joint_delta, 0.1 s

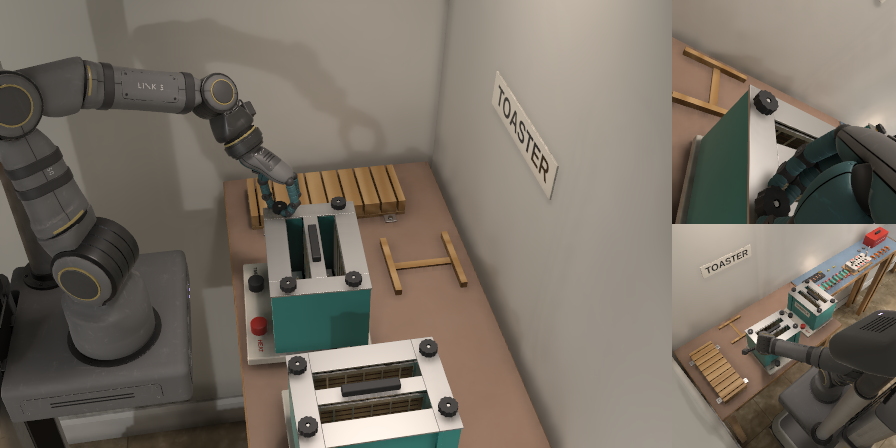R joints 22 -26 55 130 -16 54 78, 348 126 167, 0 0 -100, 79 -61 0, 18, tips 11 24 104, 18 55 105, 3 54 105. Torso joints 530. Base. Camera 271 -900 1009, 13 75 -65, 99 -16 0

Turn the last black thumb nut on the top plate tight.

R568523575461489565596485t505522492i499486495m501493497 B500500500
